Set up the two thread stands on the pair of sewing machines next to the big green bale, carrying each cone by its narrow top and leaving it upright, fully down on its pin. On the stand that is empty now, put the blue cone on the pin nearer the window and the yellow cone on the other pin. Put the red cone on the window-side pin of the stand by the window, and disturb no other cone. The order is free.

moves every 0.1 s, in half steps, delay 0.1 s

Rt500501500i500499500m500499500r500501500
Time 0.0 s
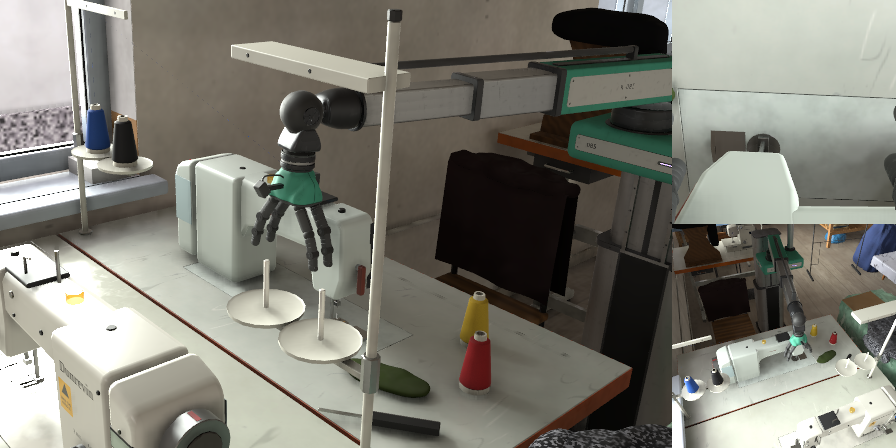C522 R485644572495600495427500569126t518426647i518574647m482574647r482426647e509583588

R490500496497500503500t500509500i500491500m500491500r500509500
R475498488494502506500t500512500i500488500m500488500r500512500
R455496483490504510500t500511500i500489500m500489500r500511500
R437494478484504515500t500508499i500490499m500490499r500510499
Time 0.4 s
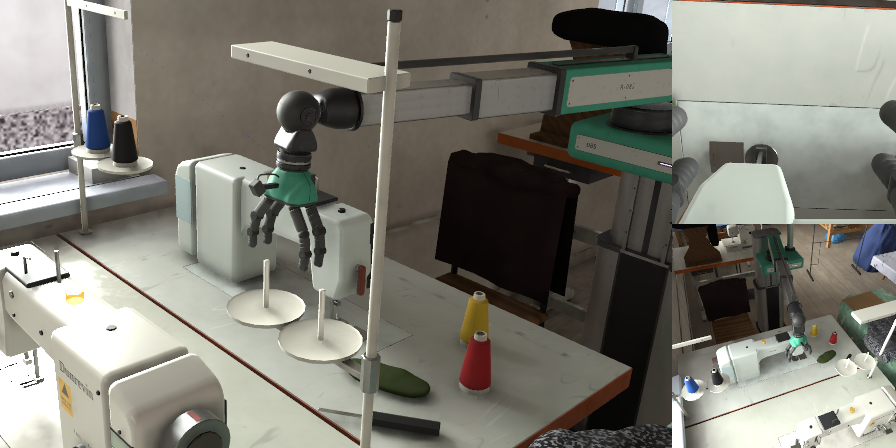C522 R481644570492599492428500569111t518436647i518563647m482563647r482437647e508583588

R424488482480506520500t500506500i500489500m500489500r500511500
R412484491476508524500t500505500i500489500m500489500r500511500
R409478505476508527500t500506500i500488500m500488500r500512500
R409472522476510527500t500507500i500489500m500489500r500511500
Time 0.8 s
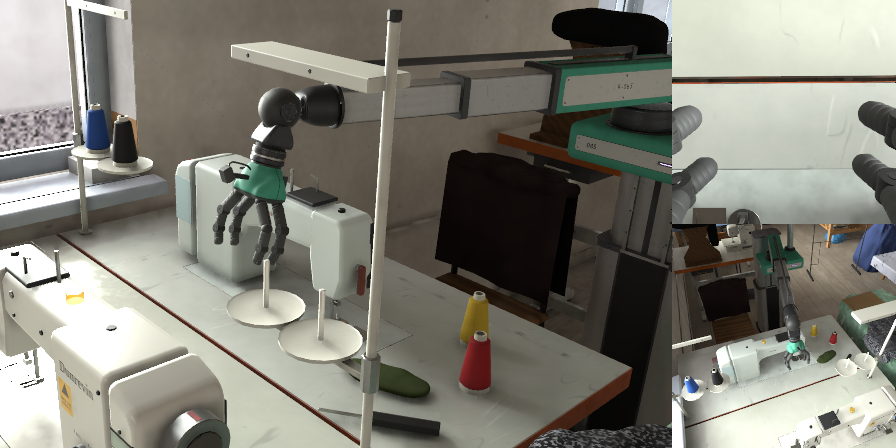C522 R463641567476594477431500573091t518444647i518551647m482551647r482449647e500583592

R416466540476510527500t500508500i500489500m500489500r500511500
R422464554479510527500t500508500i500495500m500495500r500505500
R433462566480510525500t500509500i500495500m500495500r500505500
R440462576480510525500t500509500i500495500m500495500r500505500
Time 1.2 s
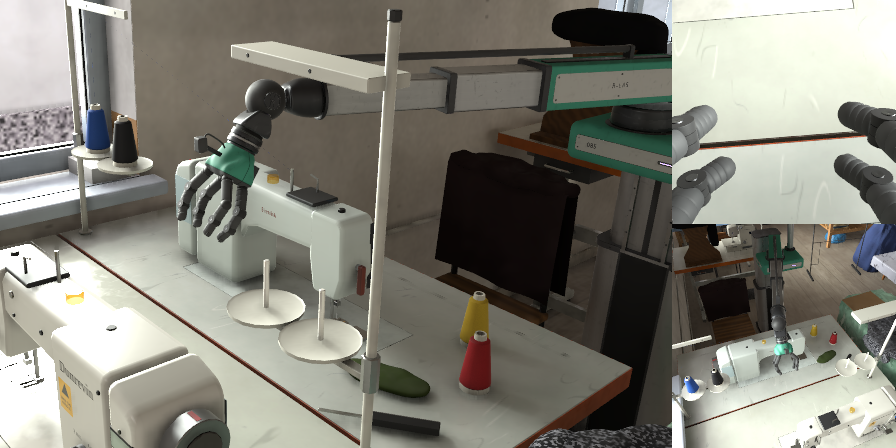C522 R443633576456583464437500578070t518454647i518540647m482540647r482460647e494583606

R447462583483510525500t500509500i500496500m500496500r500504500
R455462586486508522500t500505499i500488498m500488498r500512498
R462464590486508520500t500503500i500499500m500499500r500501500
R466464592486508520500
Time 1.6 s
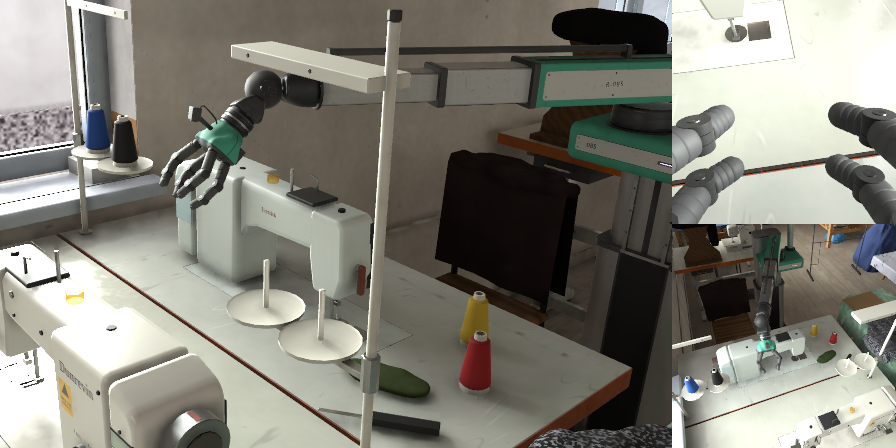C522 R432625595440569458443500582052t518464646i518532646m482532646r482468646e492583626

R471464593488508520500
R474464596488508520500
R476464596490508518500
R478466597490508518500
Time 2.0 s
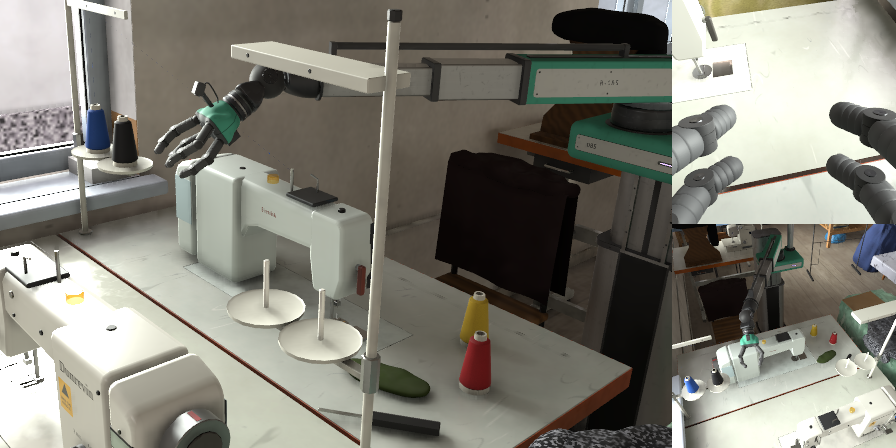C522 R425617616429555456448500585055t518464647i518535647m482535647r482465647e493583646

R478466597491506517500
R476466596491506517500
R475466594490506515500
R472468594490504515500
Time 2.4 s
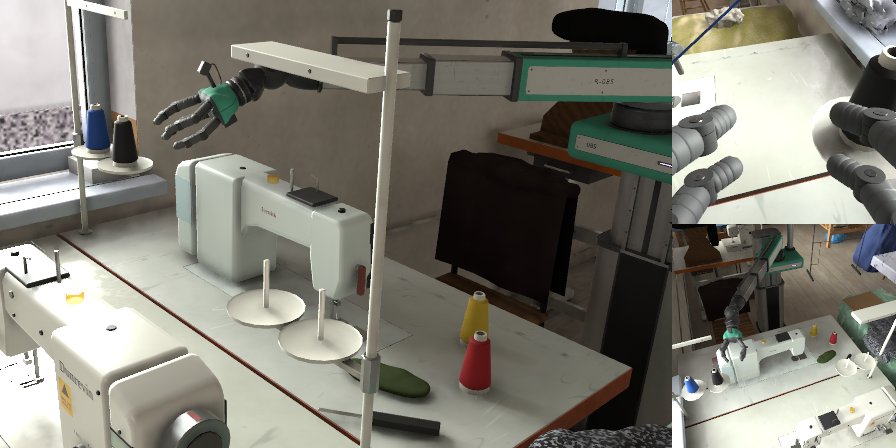C522 R420609637421542456452500588055t518464647i518535647m482535647r482465647e493583665

R465468593493504515500
R457470590493504515500
R447470583493502513500
R437472579493500513500
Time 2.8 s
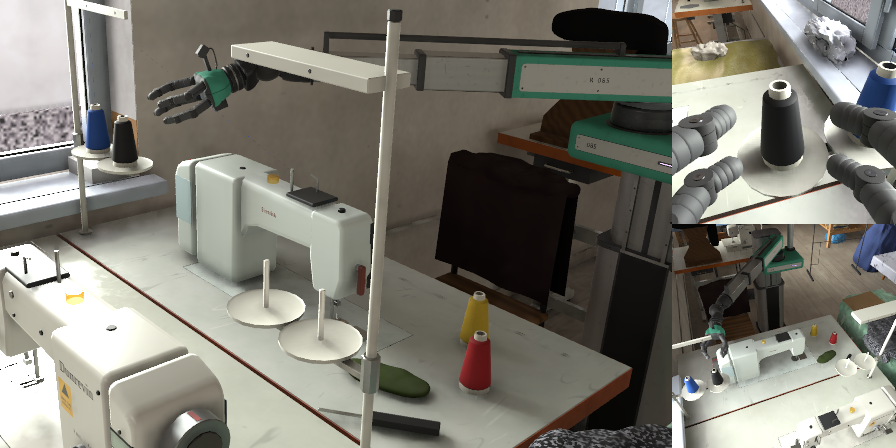C522 R411602658416531456454500589055t518464647i518535647m482535647r482465647e489583684

R431478567494500511500
R433482552497498508500
R439486535499498507500
R449490525499498504500
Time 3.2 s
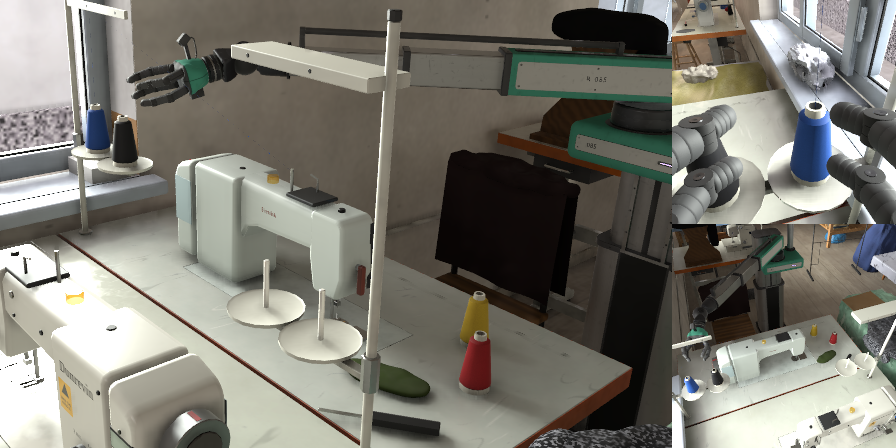C522 R396597671414523454453500588055t518464647i518535647m482535647r482465647e476583698

R463494517497498503500
R476496510
R484496504
hold
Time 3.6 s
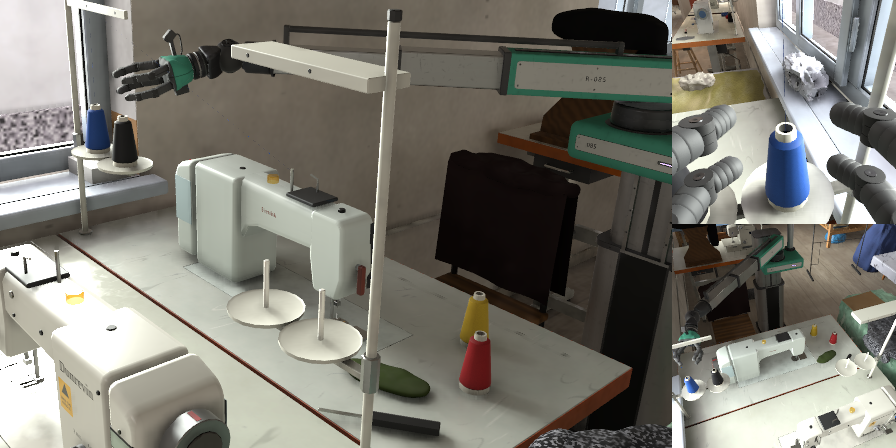C522 R388595675414521453452500588055t518464647i518535647m482535647r482465647e466583702

hold
hold
R500506500
R500520500e500520500
R500536500e500534500
